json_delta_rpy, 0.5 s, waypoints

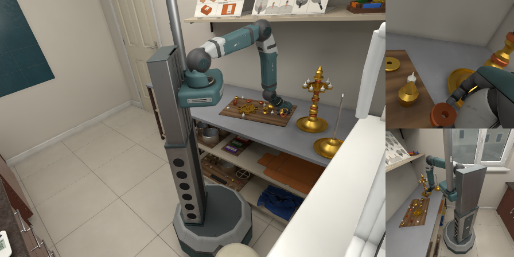R 497 298 70, -5 30 -95, 99 15 0, 22, tips 15 21 124, 15 73 125, 7 44 66. Base. Camera 244 -1036 865, -21 82 -53, 98 15 -15

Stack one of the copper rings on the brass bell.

{"arm": {"position": {"x": 41.4, "y": -74.0, "z": 91.5}, "rotation": {"roll": 0.1, "pitch": -0.1, "yaw": -9.1}, "grip": 0.08, "thumb": {"thumb_x": -0.1, "thumb_y": 10.2, "thumb_z": -1.9}, "index": {"index_x": 0.9, "index_y": -9.0, "index_z": -1.0}, "middle": {"middle_x": 0.0, "middle_y": 1.0, "middle_z": -2.0}}, "base": {"forward": 0.1, "left": 0.0, "turn_left": 0.0}}
